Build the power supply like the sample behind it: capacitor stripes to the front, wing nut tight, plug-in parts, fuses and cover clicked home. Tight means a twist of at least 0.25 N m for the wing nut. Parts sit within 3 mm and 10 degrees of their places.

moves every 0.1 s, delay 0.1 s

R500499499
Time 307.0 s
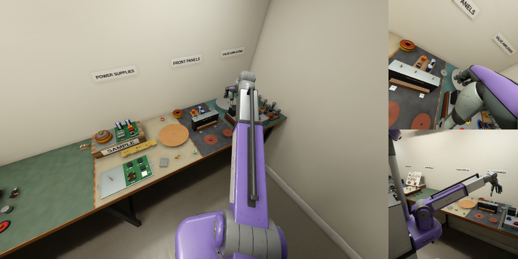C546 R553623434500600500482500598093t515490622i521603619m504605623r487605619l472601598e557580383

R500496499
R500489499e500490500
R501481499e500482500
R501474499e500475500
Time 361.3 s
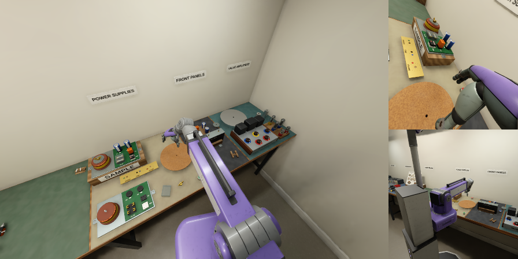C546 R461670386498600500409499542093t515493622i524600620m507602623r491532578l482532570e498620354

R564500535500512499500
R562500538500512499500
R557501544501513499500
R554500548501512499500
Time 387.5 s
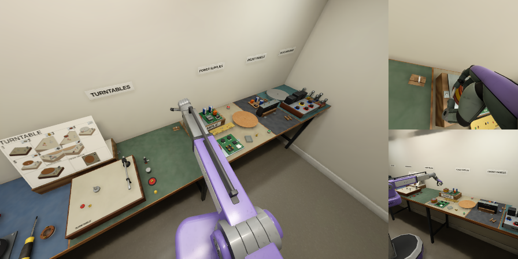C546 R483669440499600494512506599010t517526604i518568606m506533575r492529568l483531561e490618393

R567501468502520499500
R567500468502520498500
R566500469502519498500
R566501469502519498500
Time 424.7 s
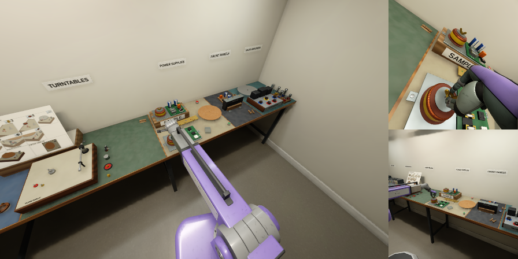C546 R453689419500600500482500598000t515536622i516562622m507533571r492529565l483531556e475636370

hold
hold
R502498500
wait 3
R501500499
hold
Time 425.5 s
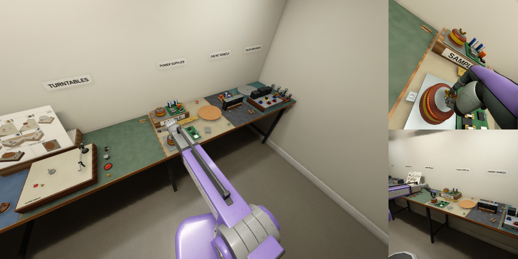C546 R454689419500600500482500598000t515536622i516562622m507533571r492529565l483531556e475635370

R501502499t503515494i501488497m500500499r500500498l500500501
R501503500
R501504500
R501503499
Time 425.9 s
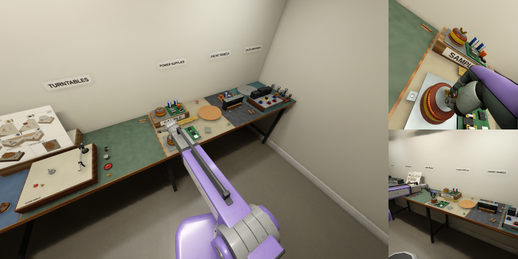C546 R453690419500600500482500598000t516536622i516562622m507533570r492529564l483531557e475636370

R502503499
R502504499
R501503500
hold
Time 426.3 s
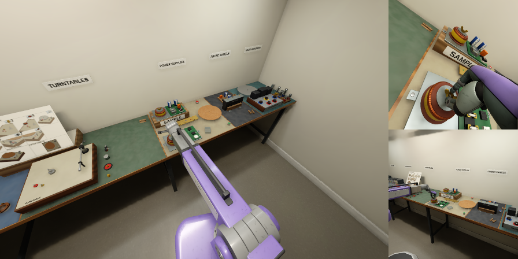C546 R454692419500600500482500598000t516536622i516562622m507533570r492529564l483531557e475638370

hold
R501500499t501512495i501492498
Rt500504499i500497500r500500499
Rt500499500i500501500r500500501l500500501
R501499498r499500500l500500499
R501499497t500499500r500500499l500500499
R505498496t500499500i499500500r500500499l501500500
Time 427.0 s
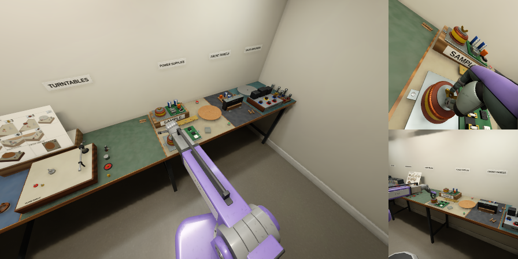C546 R454692418500600500482500598000t516535622i515564622m507533570r492528565l482531556e475638370

R524498494500496500500t500496500i499501500l500500501
R540498488500492500500t500492500i500504500m500500504r500500503l500500502
R525498472500490500500t500489500i500507500m500501506l500500509
R494498460500489500500t499488500i500510500m500502511r499501509l500500506
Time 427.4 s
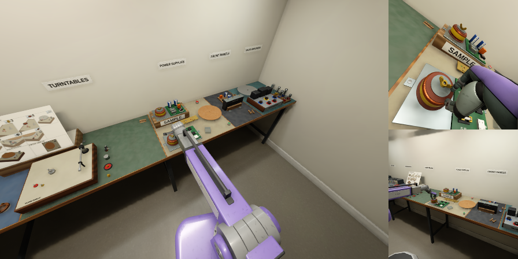C546 R463692415500600500475500597005t516530622i515568623m507533572r492528566l482530557e483638368

R469498476500489500500t499491500i500507500m500501506r500501506l500501509
R463499502500489500500m500501504r500501504
R476499527500489500500m500501503r500501503l500502505
R497499536500489500500r500501503l500502504
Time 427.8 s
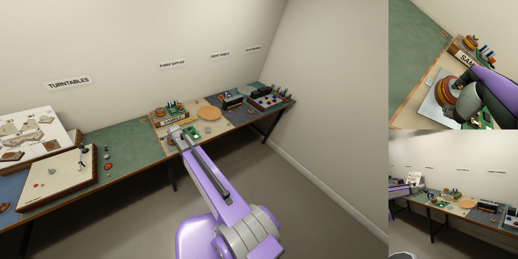C546 R452691409500600500460500592020t515520622i515576623m507534580r492530573l482531566e480638362

R521499528500490501500t500499500m500501503r499501503l500501502
R534499511500490501500m500501503r499501503l500501502
R532499488500489501500i499504500m500501503
R519499473500489500500
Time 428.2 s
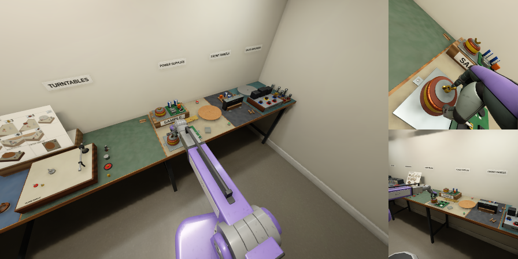C546 R460691417500600500447500585023t515519622i516578623m507536584r491531577l481532569e486638373

R496500471500490500500i499498500m500501502l501500501
R478500481500490500500i500494500m499500502
R472500503500489500500i501495500
R479499524500489500500i501498500
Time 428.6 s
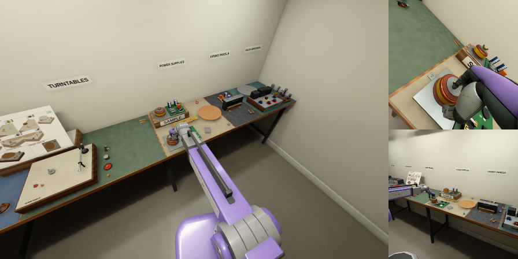C546 R457692409500600500435500576022t515519622i514575623m506536586r491531578l482532570e489638367

R500499533499489500500l500500501
R521500528499489501500i500505500
R534500508500489501500i499506500
R534500488501489500500i499505500
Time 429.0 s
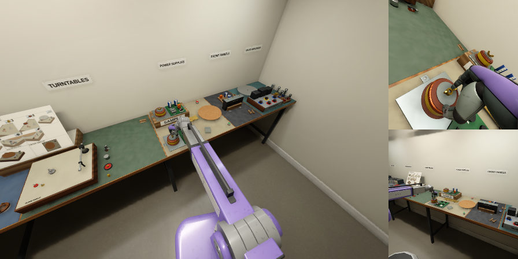C546 R458692420500600499424500565022t515519622i516575623m506536587r491531578l481532570e489638380

R515499473500490500500
R493499470500490500500i500496500
R476499486500489500500i501494500
R469500505500488500500i501496500
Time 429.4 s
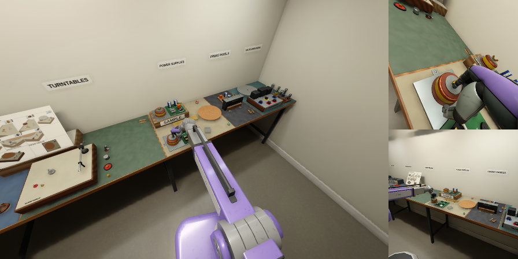C546 R461692411500600500416500554023t515519622i514577623m506536587r491531578l481532570e496638376

R483500526499489500500i501500500
R503500534499490500500
R524500525500490501500i500505501
R535500507500489501500i499505501
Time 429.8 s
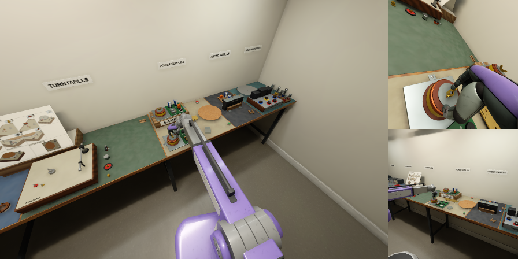C546 R457692420500600499408501540021t515519622i516574623m506536587r491531578l481532570e491638387

R529499484500489500500
R512499471500490500500i499497500
R489500474500490500500i499494500
R472500486500489500500i501496500
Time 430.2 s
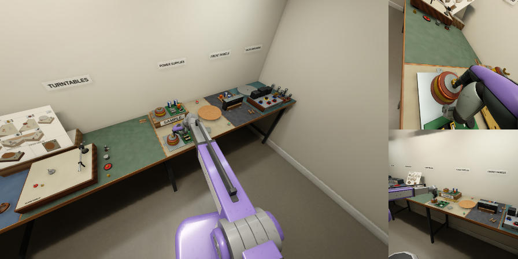C546 R464692415499600500403499526023t515519622i514578623m506536587r491531578l481532570e499639388

R472500510500489499500i501499500
R484499529500489500500
R507500533500489500500i500505500
R526500525500489501500i499506500
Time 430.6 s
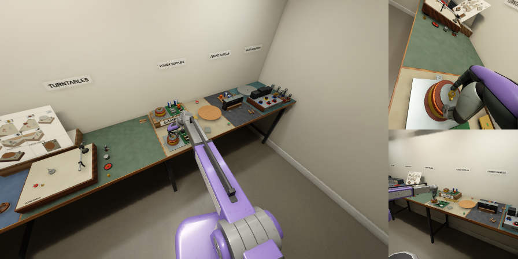C546 R455692420500600500401500510020t515519622i516572623m506536587r491531578l481532570e492639395

R533499502500490500500i499503499
R527499482500490500500
R506499471500490500500
R486499474499489500500i501496500
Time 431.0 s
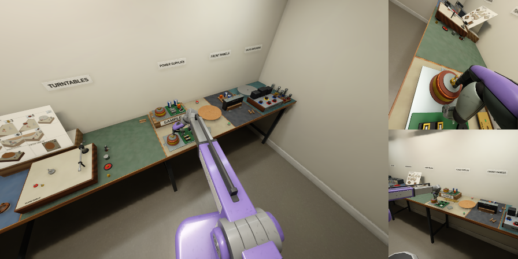C546 R465693419500600500400500496024t515519622i514579622m506536587r491531578l481532570e499639401

R474499492499489500500i501498501
R475500512500490500500
R484500516500493500500i500503501
R494499508i500505500
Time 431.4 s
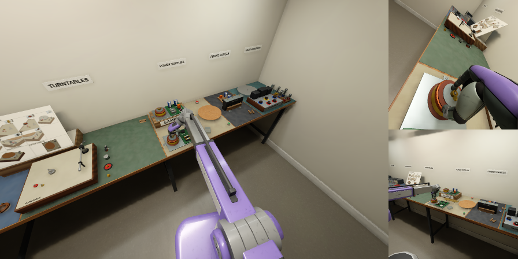C546 R456693418500600500402500481020t515519622i516572623m506536587r491531578l481532570e492639402

Ri499505500
Ri498506500
R501499501
R500499501t500504500i499497500
R499499502t500507500i499492500
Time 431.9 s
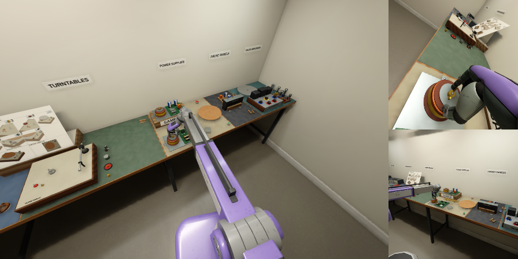C546 R455693419500600499402500479022t515519622i516576623m506536587r491531578l481532570e490640405

R498499503t500510500i499494500
R498499503t500504500i499493499
R499499501t500504500i500492499
R499499499t500503500
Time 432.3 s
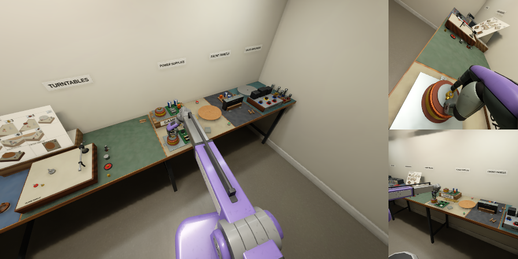C546 R454693420500600499402500479011t515527622i516571623m506536587r491531578l481532570e489640406

R500499499500512500500t500504500i500496500
R501498500500530500500
R502499500501544500500i499497500
R502499500501549500500t501506498i499495499m501500499r500500499l501500500
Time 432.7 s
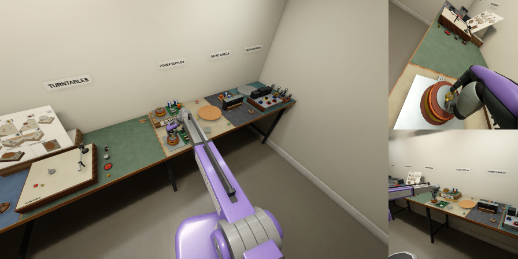C546 R453693419500600499400500497008t514529622i516567623m506536587r491531578l481532570e489639401

R501499500501548500500t502512496i501488498m501499496r501499496l501499497
R502498500501544500500t503517494i501483496m501498496l502499496
R502498500501538500500m500498496r500499496
R502498500501531500500t505515495i501485496m500498496r500499496l502500496
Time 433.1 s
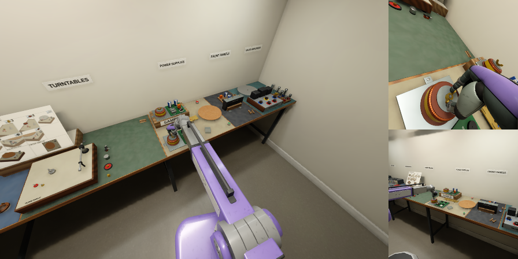C546 R453693420500600499419501559003t512532621i517565623m507535584r492531576l482531568e487639384

R502498500500526500500t506514496m500498496r500499496l502500496
R503498500500524500500m500499496r500499496
R503498500500524500500m500499496r500499496l501499496
R503498500500525499500m500499496r500499496l500499496
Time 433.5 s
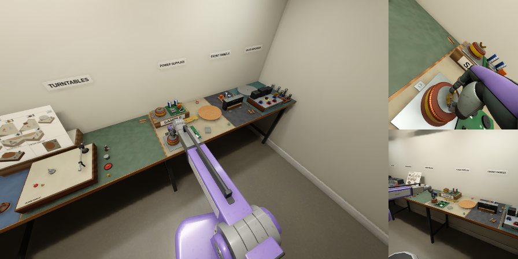C546 R453693419499600499447500585000t508533621i517563622m507533579r492529572l484531563e483639376

R503498500500522499500m500499496r500499496
R503498500501515499500m500499496r500499496l500500498
R504498500500511499500m500500496r500500496l500501498
R504498500500509499500
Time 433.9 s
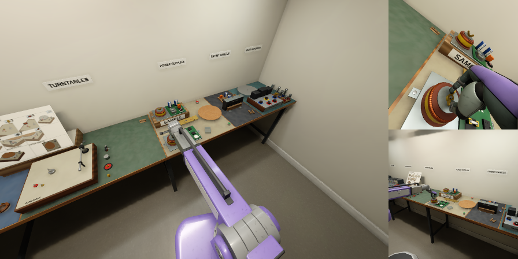C546 R453693420499600500471500596000t506533621i518563622m507532574r492528568l483530559e477639372

R503498499500509500500
R503498499500509500500m500501498r500500497
R503498499499509499500
R504498500499509499500
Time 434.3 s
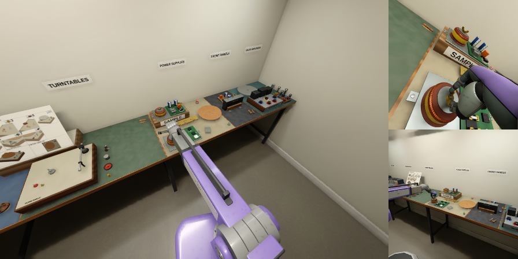C546 R453693419499600500482500598000t506534620i518563622m507532572r492528565l483531557e475639371

R504498499500509499500
R504498499500510499500
R503498499499510499500
R503498499499509499500
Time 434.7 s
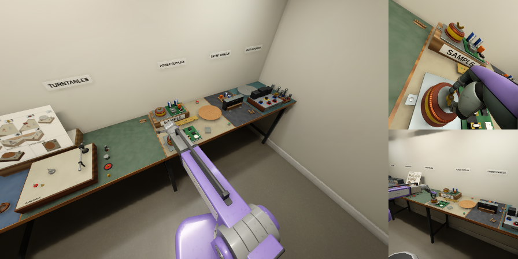C546 R453693420499600500493500600000t505534620i518563622m507533570r492528564l483531557e472639370

R503498499499512499500
R503498499500518499500
R504498499499523499500
R504498498499525499500
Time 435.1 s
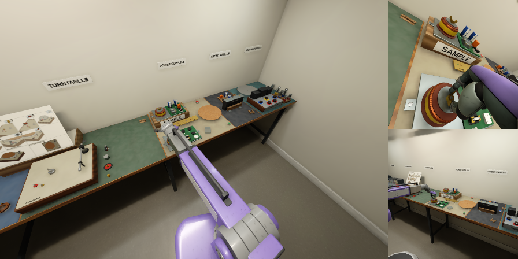C546 R453693420499600500508500600000t504534620i518562622m507533570r492528564l483531557e468639370

R504498498499523499500
R504498498500517499500
R504498498499512499500
R501498499500499500500
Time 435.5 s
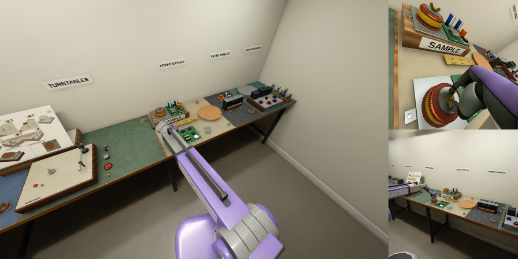C546 R453693420499600501534500594000t500535619i518561622m507533570r492528564l483531557e462639371

hold
hold
hold
hold
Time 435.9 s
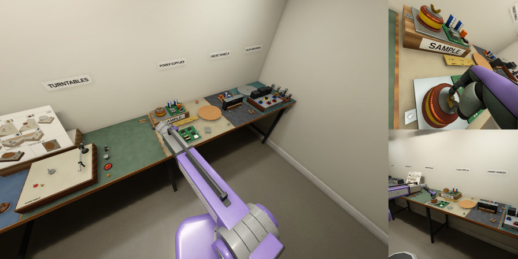C546 R453693420499600501532499595000t500535619i518559622m507533570r492528564l483531557e462639371

Rt516511498
Rt515506499i500496499m500500504r499501502l500500502
Rt513495502i498507501m500501511r499501506l500500508
Rt515487503i498514502m500502511r499503512l500500510
Rt515486503i496515501m500503509l499501511
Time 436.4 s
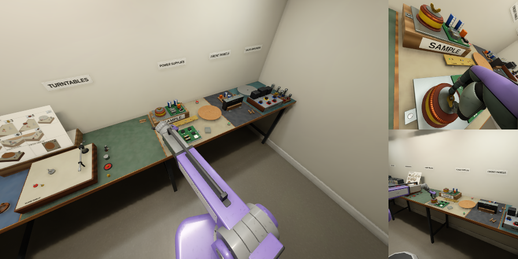C546 R453693420499600501532500595000t500534619i518561622m507533577r492529569l483531561e462639371

R502497499t519485503i496517501m499503508r500502506
R502487499t522484503i495519500r500501503l500501505
R505476500t524483503i494521500r500500501
R522468506500501500500t525485502i493522499
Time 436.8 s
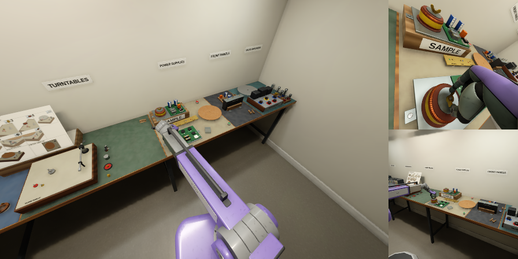C546 R453691420499600500532500595014t503522620i518566623m506536586r491532578l482532570e462638371

R542472512500499500500t512497500i496509499
R557483517500495500500t496504500i501496500
R563491519500492499500t492506501i502492501
R567496520500491499500t492506500i502492500
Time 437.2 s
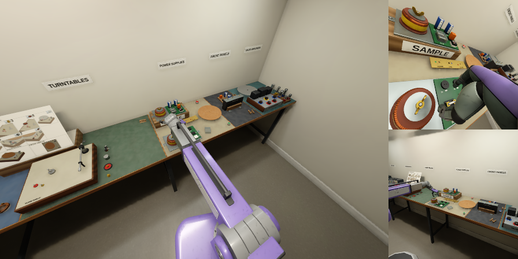C546 R470681425499600500528500596027t521516622i514580623m506536587r491532579l482532570e475630374

R567498520500491500500i501496500
R567499520500491500500i500498500
R567500520500491499500
R567503520500491499500
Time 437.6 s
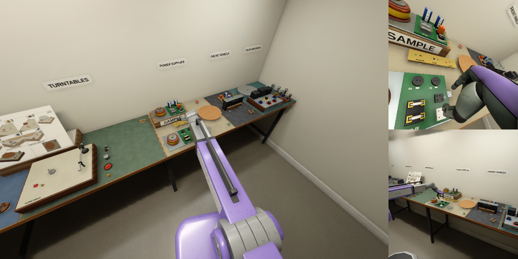C546 R496681434499600499515501599020t516521622i515574623m506536587r491532579l482532570e500629381

R564508518500491499500
R556518516501493499500
R545527513501494499500
R527529507
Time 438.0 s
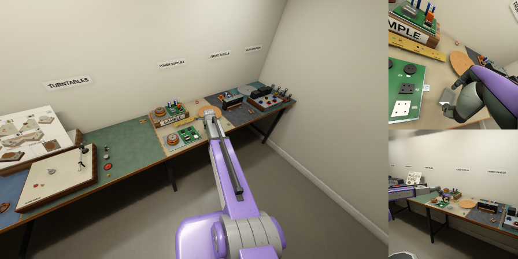C546 R520686441500600499503501600019t516521622i515574623m506536587r491532579l482532570e523632388

R512524502500499500500
R503513499
R501505499
hold
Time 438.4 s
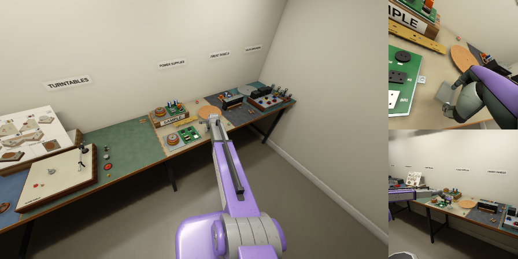C546 R525695443500600499501501600019t516521622i515574623m506536587r491532579l482532570e530641390

hold
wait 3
R499499499
hold
hold
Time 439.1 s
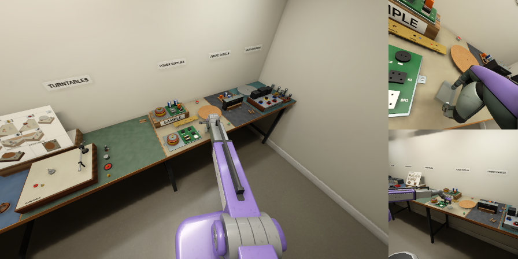C546 R525695443500600499502501600019t516521622i515574623m506536587r491532579l482532570e530641390

hold
Rt499499500i500501500
Rt499493502i501509500m500506511
Rt499482502i504519499m499522527
Rt500474501i507525497m498552535
Rt500476499i507521496m500560525
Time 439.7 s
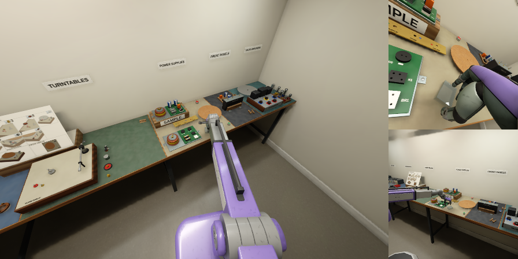C546 R525695443500600499502501600042t514510624i517587623m505548606r491532579l482532570e529641390

Rm502544510
Rt500493498m502525500
hold
hold
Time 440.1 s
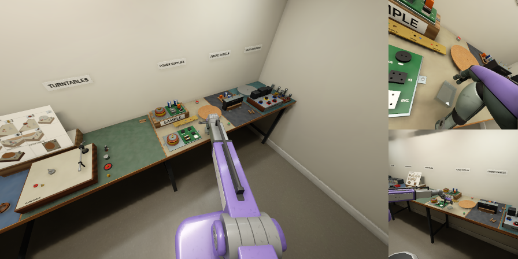C546 R525695443500600499502501600093t515491622i523603619m506602623r491532579l482532570e529641390

R502504505t500503500i501497501m500495500
R503509510t500506500i501494502m500491500
R503516514501499500500t500510500i500491503m500489500
R503519513t500505500i500497501m500501500
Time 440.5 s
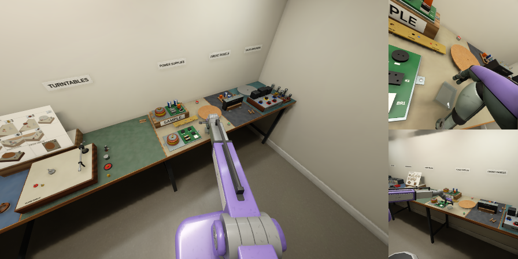C546 R526697445500600499501501600089t515495622i524599620m506598623r491532579l482532570e530642392

R502518509t500506501i500498501m500498500r500499498l500500499
R502513503t500501500i500499500r500500499l500501500
R501507499t500504500i500495501m500496500
R501502499i500496501m500496500
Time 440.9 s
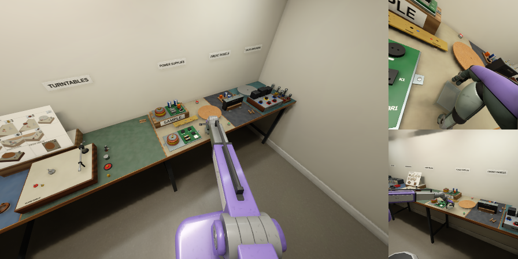C546 R526705449500600500501500600080t515501622i524595622m506596623r491531578l482532570e530649396

hold
Rt500503500i500497501
Rt500500499i500499500
Rt500501500i500498501m500498500
Rt500503500i500495501m500495500
